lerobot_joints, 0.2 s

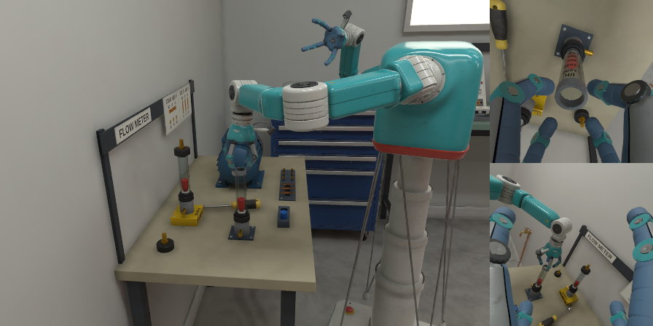R joints 54 34 -17 139 66 -58 134, 343 -9 566, 29 95 -7, 89 -30 -34, 126, tips 0 -73 123, 72 0 123, 0 72 123, -72 0 123. L joints 57 70 -56 102 -99 86 -145, 469 367 238, 7 3 -100, -99 14 -7, 46, tips 0 29 123, 31 0 123, 0 -30 124, -30 0 123. Torso joints 545. Base. Camera -10 1284 628, 42 -84 -35, -90 -44 -2
{"right_j1.pos": 53.7, "right_j2.pos": 33.6, "right_j3.pos": -17.3, "right_j4.pos": 138.6, "right_j5.pos": 66.0, "right_j6.pos": -58.5, "right_j7.pos": 133.6, "right_grip.pos": 100, "right_thumb_x.pos": 0.0, "right_thumb_y.pos": -72.6, "right_thumb_z.pos": 123.2, "right_index_x.pos": 72.4, "right_index_y.pos": 0.0, "right_index_z.pos": 123.3, "right_middle_x.pos": 0.0, "right_middle_y.pos": 72.4, "right_middle_z.pos": 123.3, "right_ring_x.pos": -72.4, "right_ring_y.pos": 0.0, "right_ring_z.pos": 123.3, "left_j1.pos": 56.8, "left_j2.pos": 70.1, "left_j3.pos": -56.1, "left_j4.pos": 101.9, "left_j5.pos": -99.5, "left_j6.pos": 86.2, "left_j7.pos": -145.2, "left_grip.pos": 37, "left_thumb_x.pos": 0.0, "left_thumb_y.pos": 29.5, "left_thumb_z.pos": 122.7, "left_index_x.pos": 30.6, "left_index_y.pos": 0.0, "left_index_z.pos": 123.3, "left_middle_x.pos": 0.0, "left_middle_y.pos": -30.2, "left_middle_z.pos": 123.5, "left_ring_x.pos": -30.0, "left_ring_y.pos": 0.0, "left_ring_z.pos": 123.4, "t1.pos": 544.6, "forward.pos": 0.0, "left.pos": 0.0, "turn_left.pos": 0.0}

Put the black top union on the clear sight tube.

{"right_j1.pos": 53.8, "right_j2.pos": 33.6, "right_j3.pos": -17.4, "right_j4.pos": 138.5, "right_j5.pos": 65.9, "right_j6.pos": -58.5, "right_j7.pos": 133.6, "right_grip.pos": 100, "right_thumb_x.pos": 0.0, "right_thumb_y.pos": -72.5, "right_thumb_z.pos": 123.2, "right_index_x.pos": 72.3, "right_index_y.pos": 0.0, "right_index_z.pos": 123.3, "right_middle_x.pos": 0.0, "right_middle_y.pos": 72.3, "right_middle_z.pos": 123.3, "right_ring_x.pos": -72.3, "right_ring_y.pos": 0.0, "right_ring_z.pos": 123.3, "left_j1.pos": 57.3, "left_j2.pos": 72.2, "left_j3.pos": -54.3, "left_j4.pos": 103.1, "left_j5.pos": -100.5, "left_j6.pos": 85.6, "left_j7.pos": -137.5, "left_grip.pos": 35, "left_thumb_x.pos": 0.0, "left_thumb_y.pos": 28.0, "left_thumb_z.pos": 123.1, "left_index_x.pos": 28.6, "left_index_y.pos": 0.0, "left_index_z.pos": 123.3, "left_middle_x.pos": 0.0, "left_middle_y.pos": -27.9, "left_middle_z.pos": 123.5, "left_ring_x.pos": -27.6, "left_ring_y.pos": 0.0, "left_ring_z.pos": 123.4, "t1.pos": 544.6, "forward.pos": 0.2, "left.pos": 0.0, "turn_left.pos": 0.0}
